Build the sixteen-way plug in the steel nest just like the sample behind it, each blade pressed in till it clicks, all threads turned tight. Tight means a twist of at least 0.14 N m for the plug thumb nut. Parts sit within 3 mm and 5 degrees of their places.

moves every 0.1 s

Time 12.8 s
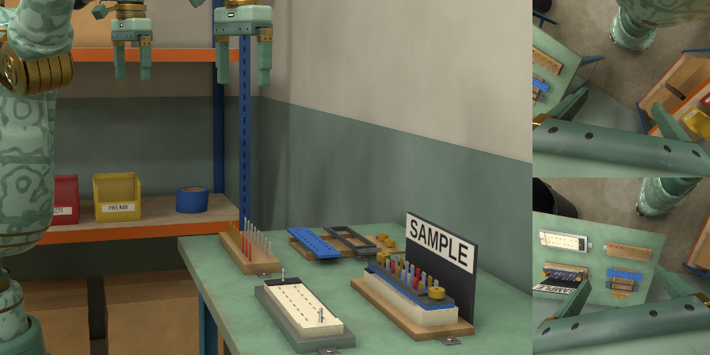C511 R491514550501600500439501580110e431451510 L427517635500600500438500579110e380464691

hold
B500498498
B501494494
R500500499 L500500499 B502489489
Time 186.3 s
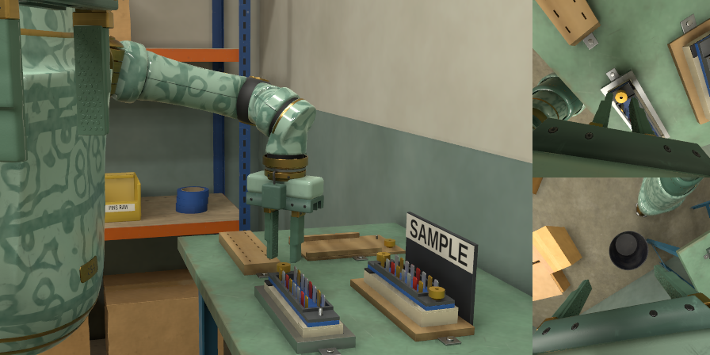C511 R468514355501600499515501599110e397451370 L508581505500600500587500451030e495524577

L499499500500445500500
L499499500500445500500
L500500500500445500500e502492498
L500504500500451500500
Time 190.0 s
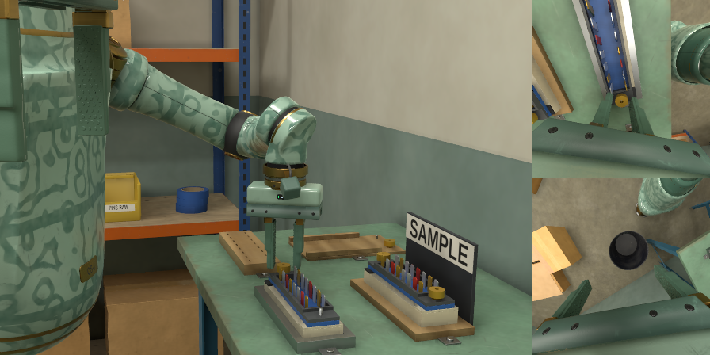C511 R468514355501600499515501599110e397451370 L508584505500600500401500516030e489540575

L499490501500463500500
L500489500500447500500
L500494500500444500500
L500498500500444500500e504489501
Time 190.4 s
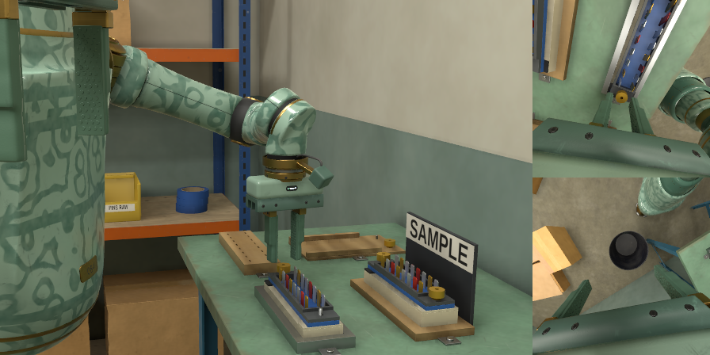C511 R468514355501600499515501599110e397451370 L508581505500600500409500459030e492533576

L500499500500444500500
L499499500500445500500
L499499500500445500500
L500500500500444500500
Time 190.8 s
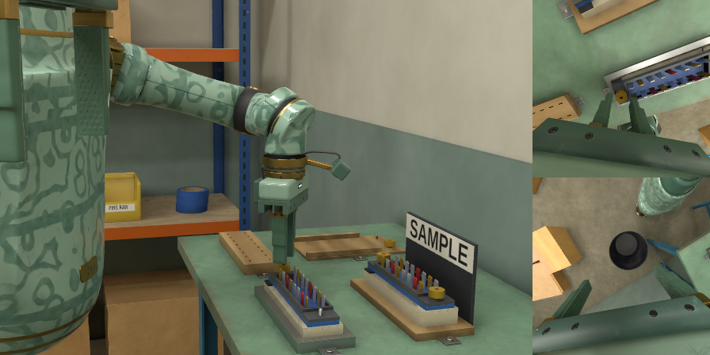C511 R468514355501600499515501599110e397451370 L508581505500600500479500402030e494528577

L500500500500444501500
L499499500500445501500e502492500
L499499500501445500500
L499499500501445500500
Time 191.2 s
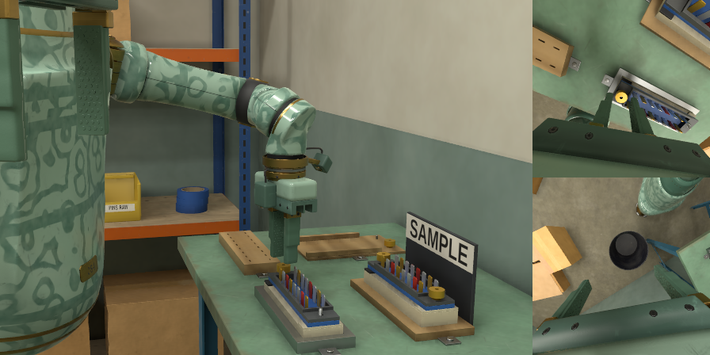C511 R468514355501600499515501599110e397451370 L508581505500600500551500414030e495524577

L500499500500445500500
L500500501500445500500
L499500501500445500500
L499499500500445500500
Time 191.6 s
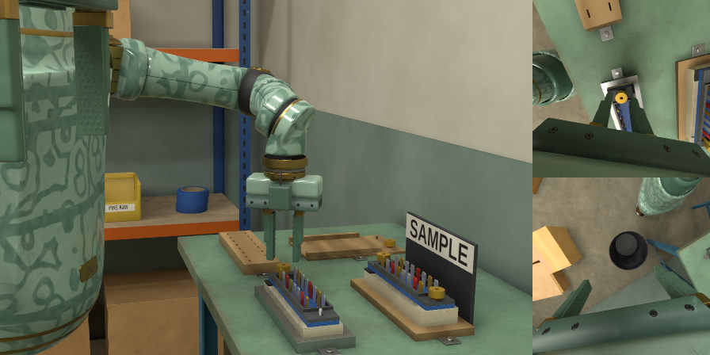C511 R468514355501600499515501599110e397451370 L508581505500600500600500490030e496519577

L500499500500445500500
L500503500500451500500e501497499
L500510500500462501500
L500511500500476501500
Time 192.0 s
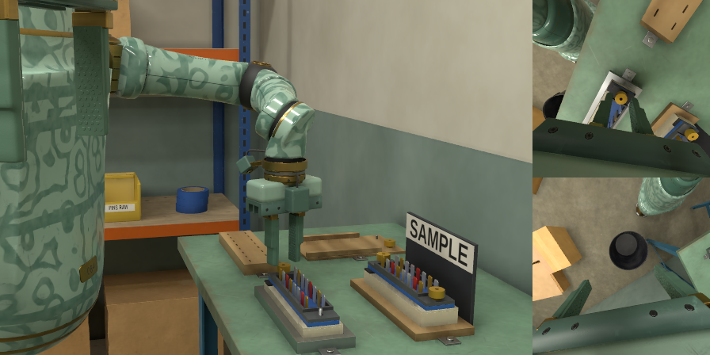C511 R468514355501600499515501599110e397451370 L508583505500600500581500558030e496517577

L500505500500490500500
hold
L499499500
hold
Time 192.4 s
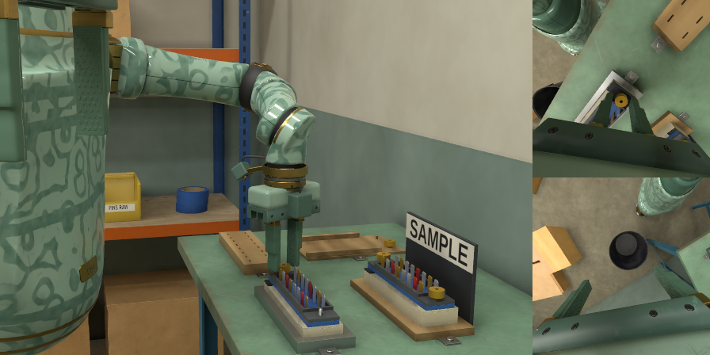C511 R468514355501600499515501599110e397451370 L508584505500600500576500565030e496517576

L500500500500500500470
hold
hold
hold
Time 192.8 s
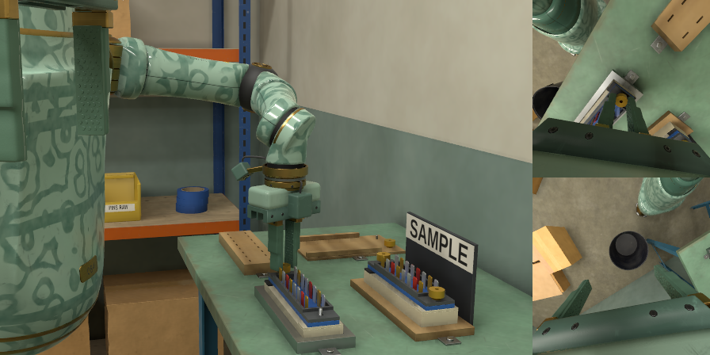C511 R468514355501600499515501599110e397451370 L508584505500600500576500565020e496518576

L499500500500513500500
L499500500500537500500
L499500500500554500500
L500500500500558500500
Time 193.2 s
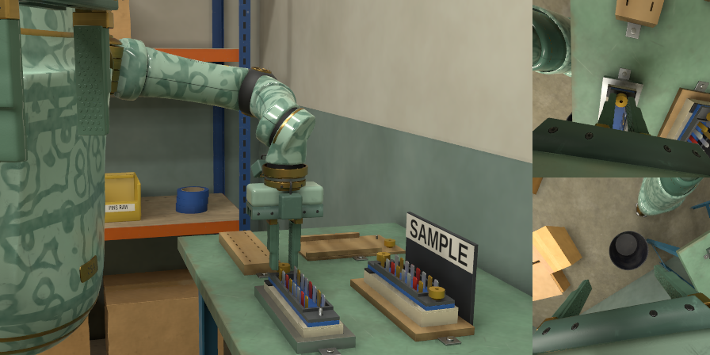C511 R468514355501600499515501599110e397451370 L508584505500600500599500512020e496520576

L500500500499558500500
L500500500499558500500
L500500501500559500500
L500500500500559499500
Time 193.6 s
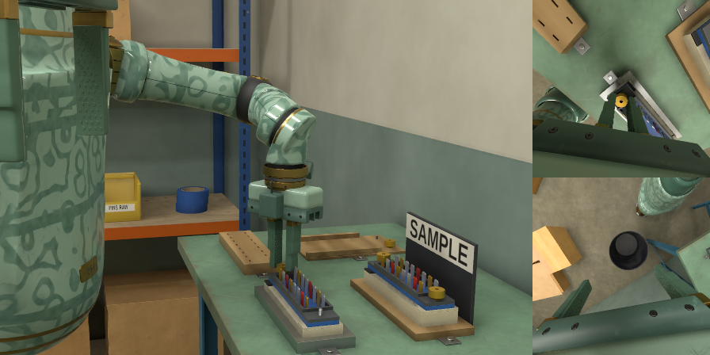C511 R468514355501600499515501599110e397451370 L508584505500600500579500439020e495523577

L500500500500559499500
L500500500499559500500
L500500500499559500500
L500500500500559500500e496513500
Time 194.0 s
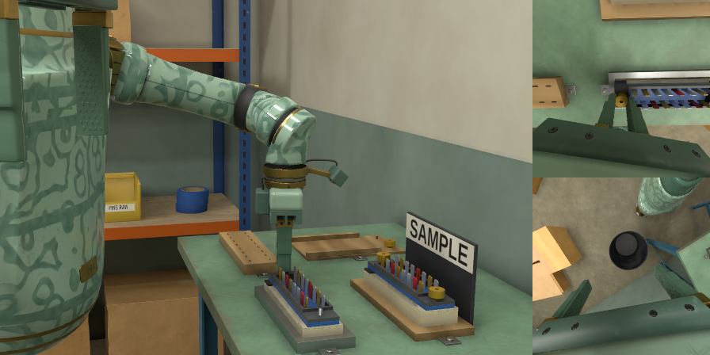C511 R468514354501600499515501599110e397451370 L508584505500600500491500400020e494527577

L500500500500559500500
L500500500499558500500
L500500500499558500500
L500500500499559500500
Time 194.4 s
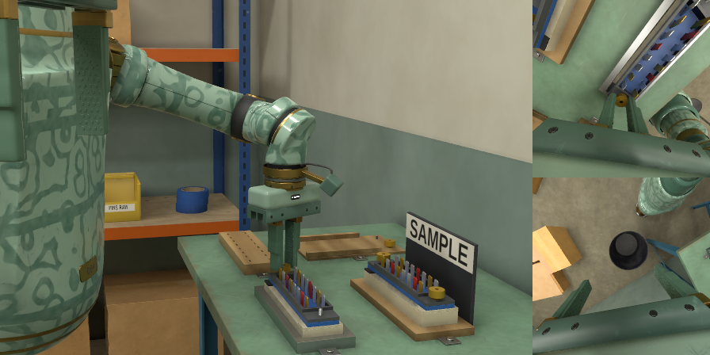C511 R468514355501600499515501599110e397451370 L508584505500600500417500444020e492532576

L500500500499559500500
L500500500500559500500
L500500500500545500510
L500500500500522500500
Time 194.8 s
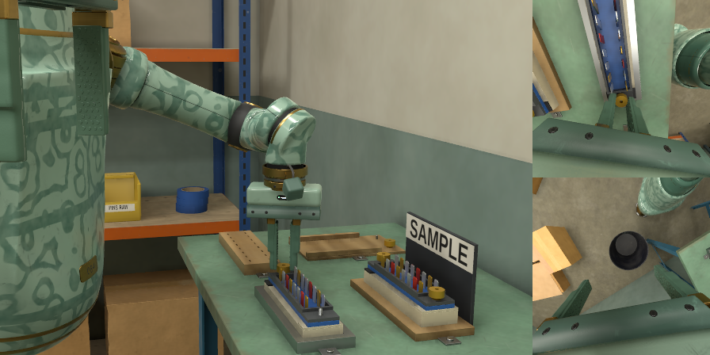C511 R468514355501600499515501599110e397451370 L508584505500600500401500514030e491536576

hold
hold
L499496500500486500500e500498501
L499489500500463500500e504489502
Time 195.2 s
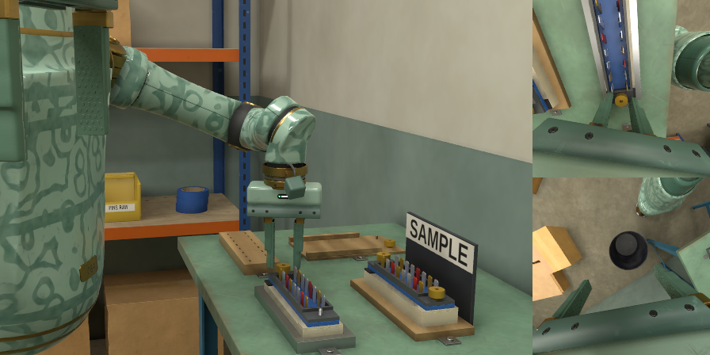C511 R468514355501600499515501599110e397451370 L508583505500600500400500500030e491536575

L500488500500447500500
L500494501500444500500
L500498501500444500500
L499499500500444500500
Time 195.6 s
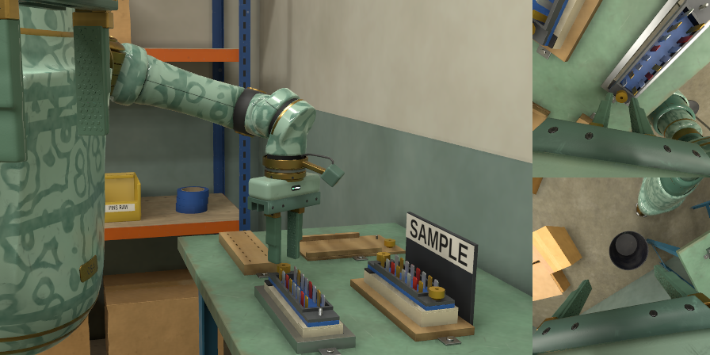C511 R468514355501600499515501599110e397451370 L508581505500600500434500425030e493529577

L499499500500445500500
L499500500500445500500
L500500500500445500500e502493500
L500499500500445500500
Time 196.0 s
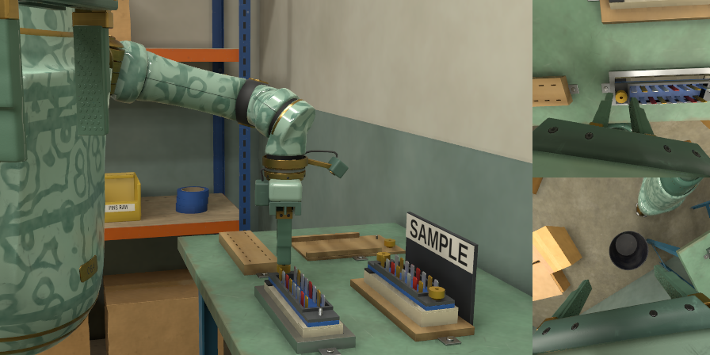C511 R468514355501600499515501599110e397451370 L508581505500600500511500401030e494525577

L499499500500445500500
L499499500500445500500
L500500500500445500500
L500500500500445501500
